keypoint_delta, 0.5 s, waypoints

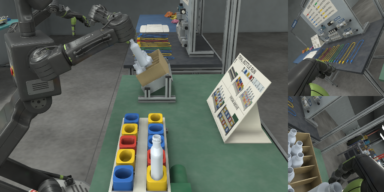R -74 322 1487, 47 88 -1, 64 -33 69, 15, tips 15 31 124, 24 60 126, 6 61 125, -10 42 56, -22 42 51. L -385 318 1785, 21 95 23, -63 31 -71, 96, tips 15 12 123, 21 -106 124, 4 -106 125, -13 -107 122, -28 -104 102. Base. Camera 654, -1 39 92, 100 2 0

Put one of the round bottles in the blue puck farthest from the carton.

R508489375493503509476514490t502521493i498488496m499491496r500500500l500500500 L499500501500500499500499499 B500500500
